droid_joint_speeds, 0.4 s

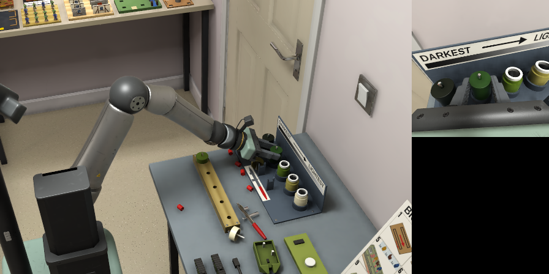R joints 71 29 -2 110 -126 30 144, 151 -656 60, -15 -88 -44, -99 17 0, 39. Torso joints 336. Base. Camera -1084 -27 1241, 74 -24 -63, -30 -95 1

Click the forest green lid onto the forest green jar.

[-0.01, -0.04, 0.00, 0.01, 0.01, 0.01, -0.01, 0.51, 0.001, 0.000, 0.000, 0.000]
